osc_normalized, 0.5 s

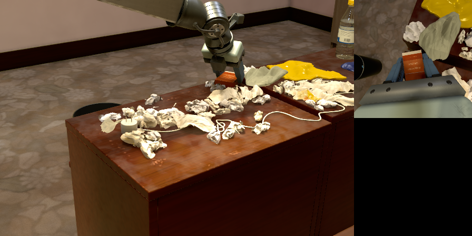R 488 -940 475, 50 -31 -81, -52 -85 1, 49. Camera -736 -714 927, 90 -6 -43, -7 -100 0

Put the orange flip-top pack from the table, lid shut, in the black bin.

[0.029, -0.012, 0.128, 0.000, 0.000, 0.000, 0.02]
